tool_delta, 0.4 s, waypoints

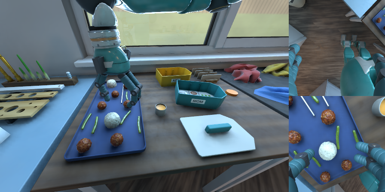R -74 181 232, 5 100 -2, 94 -5 -34, 72, tips 0 -50 146, 12 40 143, -12 38 140. L -303 -158 -126, 0 100 0, 70 0 72, 126, tips 0 75 145, 12 -74 147, -12 -74 147. Base. Head -46 36. Camera 266, 0 58 81, 100 0 0

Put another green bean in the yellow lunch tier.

R499508517491500500470t500516487i500482488m500482490 L500500500 B500500500
